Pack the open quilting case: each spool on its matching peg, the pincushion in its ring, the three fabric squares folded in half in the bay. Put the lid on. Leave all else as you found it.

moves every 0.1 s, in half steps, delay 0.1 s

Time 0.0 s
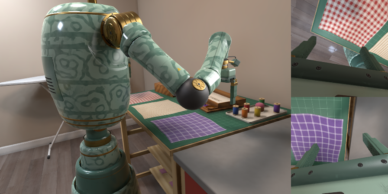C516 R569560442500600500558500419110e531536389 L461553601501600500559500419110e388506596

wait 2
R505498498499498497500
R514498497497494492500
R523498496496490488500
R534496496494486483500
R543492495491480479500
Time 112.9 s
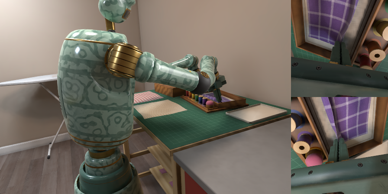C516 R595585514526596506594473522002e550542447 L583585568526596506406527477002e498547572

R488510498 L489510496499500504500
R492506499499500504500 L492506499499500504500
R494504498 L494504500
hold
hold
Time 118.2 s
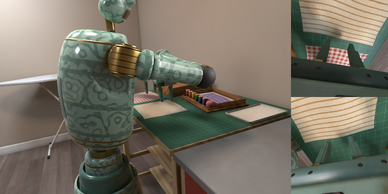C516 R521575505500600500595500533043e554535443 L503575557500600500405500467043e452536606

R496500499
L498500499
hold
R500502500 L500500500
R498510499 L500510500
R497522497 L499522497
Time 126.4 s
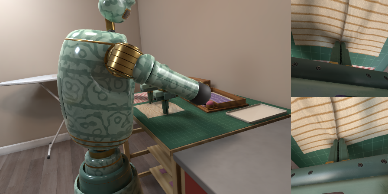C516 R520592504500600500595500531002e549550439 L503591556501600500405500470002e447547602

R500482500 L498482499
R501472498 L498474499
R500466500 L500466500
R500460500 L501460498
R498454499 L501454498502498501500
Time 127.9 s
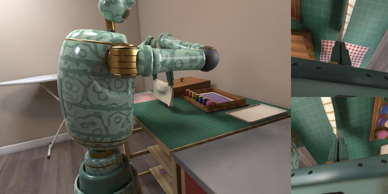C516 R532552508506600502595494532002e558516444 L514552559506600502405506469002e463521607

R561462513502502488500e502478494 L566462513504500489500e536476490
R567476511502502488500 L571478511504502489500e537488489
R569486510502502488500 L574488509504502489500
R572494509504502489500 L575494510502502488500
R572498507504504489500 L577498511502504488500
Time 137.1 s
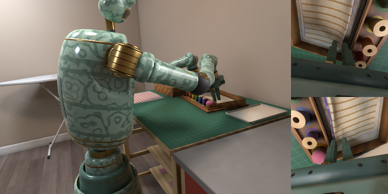C516 R592581514521598506595478523014e550541447 L580581567522597505405522478014e498545573

R483454493498500506500 L482454497499500508500
R475450492499500508506 L474450496499500508506
R462452494498502510500 L460452493496500509500
R451456494496502511504 L448456495498500510504
R441468498496500511500 L436466499498500510500
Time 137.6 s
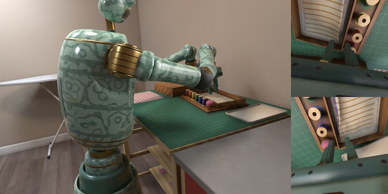C516 R584569512514599504596486523031e553535446 L572569566515599504404515477031e497540578

R433478502498500510503 L431478501498500510503
R428488504499500508500 L426488503496500509500
R428490502497500507503 L426490503496500509503
R430492503497500507500 L428492504496500509500
R432492504499500508500 L432492504498500510500
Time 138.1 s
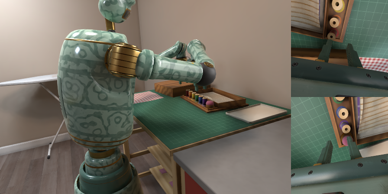C516 R567565513507600502597493523037e555531444 L554565567508600502403508477037e487536591

R436494505499500508500 L435494502498500510500
R443494503499500508504 L441494503497500507504
R452494503499500508500 L449494504497498507500
R461494502e500494506 L458494503
R467496502499500504500e499498508 L468496500499500504500
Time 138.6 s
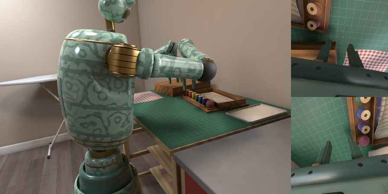C516 R553563514501600501597499523041e555528445 L540563568502600501403502476041e478532599

R474496501499500504500e498498506 L474496501499500504500
R485496501 L485498501
L494498500499500502500
hold
hold
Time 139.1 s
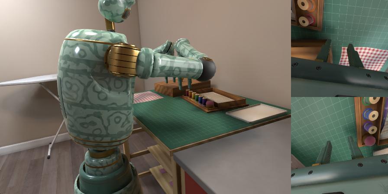C516 R549563514500600500597500523041e555528446 L536563568500600500403500477041e475531600

hold
hold
B501504504
B502515515
B504530531
B505544546
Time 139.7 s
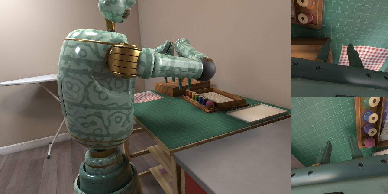C516 R548563520499600501597500526041e555528456 L533563573500600500403500474041e468531607

B506552556
B506555558
B506552554
B505543545
B504529531
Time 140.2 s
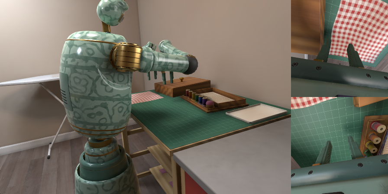C516 R527563567500600500590500544041e547528505 L502563617500600500410500456041e433531636

B502514515
hold
hold
hold
R497500501
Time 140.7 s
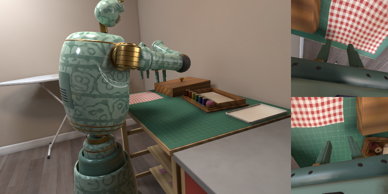C516 R522563575500600500588500548041e545528511 L495563624500600500412500452041e428531639

hold
hold
R490504498 L492502499500502500500
R477508498500502500500 L483508500
R465514497500504500500 L472514500500504500500
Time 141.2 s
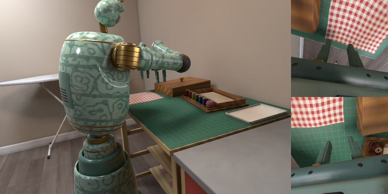C516 R520564576500600500588500548041e545528511 L494564624500600500412500453041e426532639

R457516496500506500500 L468518500500506500500
R446522494500508500500 L458522503500508500500
R438526495502508501500 L452526503500508500500
R438528495500508500500e481522516 L450526502500508500500
R440524494500508500500 L452526501500508500500
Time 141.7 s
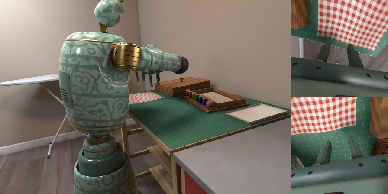C516 R507570575500600500591500542041e541532514 L484570625500600500409500458041e415536640

R448522495500506500500 L461522502500506500500
R458516497502504501500 L467516502500504500500
R471512497500504500500 L477512499
R482506497 L486508499500502500500
R492502499 L494504500
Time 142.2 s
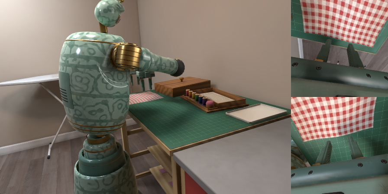C516 R496574574500600500593500537041e538534518 L475575625501600500408501462041e406538639

hold
hold
R499512497 L498510499
R497524497 L496522499500502500500e497520490
R495532496502502501500 L497532497
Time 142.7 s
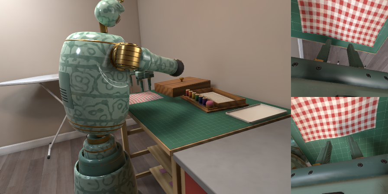C516 R496576574500600500593500537041e537536517 L475576625500600500407500463041e405539638

R495534496e490536492 L497536497
R495540496e488540491 L497540497
R494540498e486536492 L497540497500502500500
R495536496500502500500e488530491 L497536497
R495530496 L499530497
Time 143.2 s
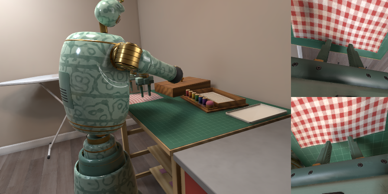C516 R495586573499600500593500536041e535545515 L474587625500600500407500464041e403546635

R497526497 L499524497
R497520497 L499520497
R497512497 L498514499
R498506499 L498508499
R500504500
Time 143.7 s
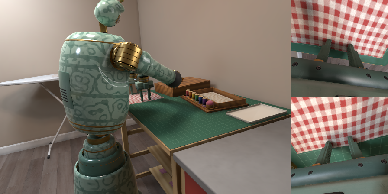C516 R494592572500600500593500536041e533548513 L474591624501600500407501464041e403549633

hold
L498506499499502502500
hold
R500502500500500500493 L498506499499500502493
hold
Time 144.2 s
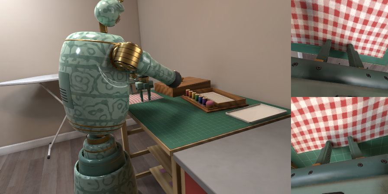C516 R494592572499600500593501536036e533548513 L474591624501600500407501464041e403549633

R500502500501500498493
L498506499499500502493
R502502501499500497493
L498506499499500502493
R502502501500500500493
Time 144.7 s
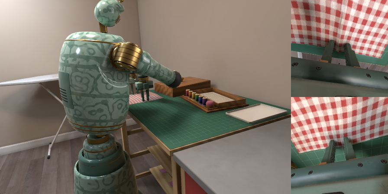C516 R494592572499600500593501536022e533548514 L474591624501600500407501464021e403549633

L496506499499500502493
R502502501501500498494
L498506499500500500494
R502502501501500498497
L498506499499500502497
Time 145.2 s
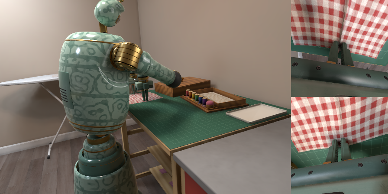C516 R494592572500600500593500536002e533548513 L474591624501600500407501464008e403549633

R502502501500500500497
L498506499499500502497
hold
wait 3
R502498501
R502492501
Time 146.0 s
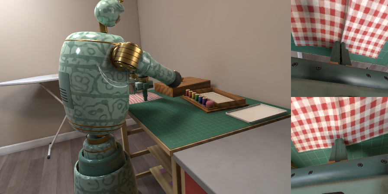C516 R494592572499600500593500536000e533548513 L474591624500600500407500464002e403549633

R500488500
R500488500500500500540
R499492502500500500540
R499494502500500500539
R499496502
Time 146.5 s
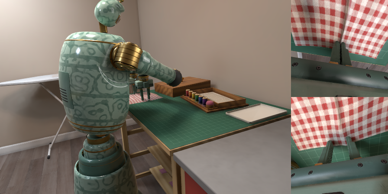C516 R494590572500600500593500536043e534546514 L474591624500600500407500464002e403549633

hold
R499500502
R500502500
R500506500
R500508500
R500510500
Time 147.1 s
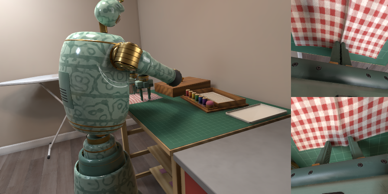C516 R494590573499600500593500536043e534547514 L474591624500600500407500464002e403549633

R500510500
R500510500
R498506499
R498506499
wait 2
R500504500498502499493
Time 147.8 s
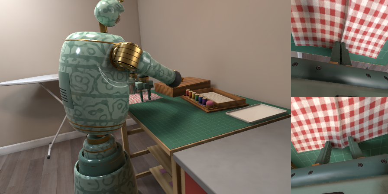C516 R494592573499600500593501536042e533548514 L474591624500600500407500464002e403549633

hold
R502504501501500498493
hold
R502504501501500498493
hold
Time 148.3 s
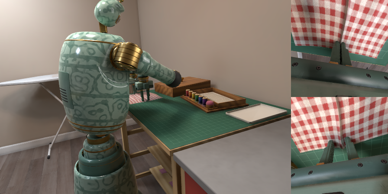C516 R494592573499600500593501536022e533548514 L474591624500600500407500464002e403549633

R502504501501502498493
hold
R502504501500500500494
hold
R502504501500500500497
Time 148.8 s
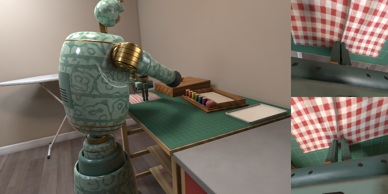C516 R494592573499600500593501536010e533548514 L474591624500600500407500464002e403549633

hold
R500504500499500497497
hold
R498504499500500500500
hold
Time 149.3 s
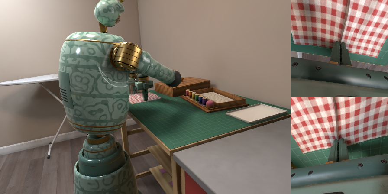C516 R494592573500600500593500536002e533548514 L474591624500600500407500464002e403549633

hold
hold
R498498499e498506499 L498500499
R498492499 L498494499
R500484500 L499484497
R501474498 L499474497
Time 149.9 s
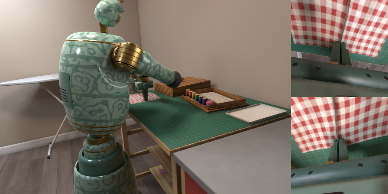C516 R494591573499600500593500536002e534547514 L474591625500600500407500464002e403548634

R499466497 L498468499
R500460500 L500462500
R499454502 L500454500
R500448500 L501448498
R502442501e510456513 L501442498
